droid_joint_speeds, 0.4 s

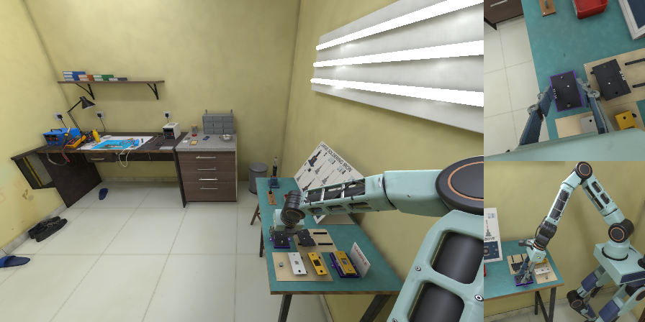R joints 57 47 66 123 -87 38 -114, 542 -31 840, 42 -1 -91, 0 -100 1, 57. Torso joints 286. Base. Camera 11 135 1452, 89 0 -45, 0 -100 0

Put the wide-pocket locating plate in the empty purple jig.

[0.01, 0.00, 0.00, 0.00, 0.00, 0.00, 0.00, 0.51, 0.000, 0.000, 0.000, 0.000]
